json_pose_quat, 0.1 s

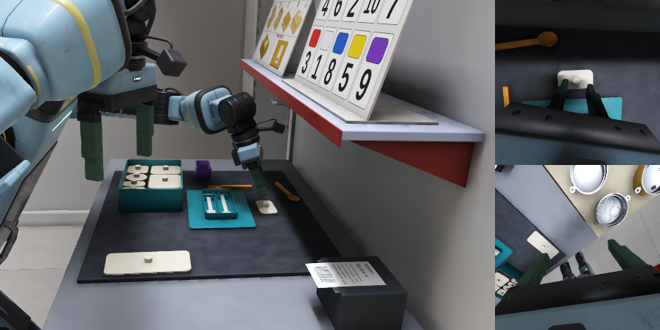R 311 -332 1140, -1 0 -100, -45 -90 1, 110. L 603 144 917, 34 -10 -94, -22 -97 2, 34. Base. Camera 375 -954 1330, 16 94 -30, 99 -15 5
{"right": {"position": [0.311, -0.332, 1.140], "rotation": [0.003, 0.973, -0.229, -0.004], "gripper": 0.110}, "left": {"position": [0.603, 0.144, 0.917], "rotation": [0.031, 0.978, -0.108, 0.177], "gripper": 0.034}, "base": [0.000, 0.000, 0.000]}

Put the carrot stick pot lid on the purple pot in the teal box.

{"left": {"position": [0.605, 0.145, 0.906], "rotation": [0.022, 0.978, -0.114, 0.175]}}
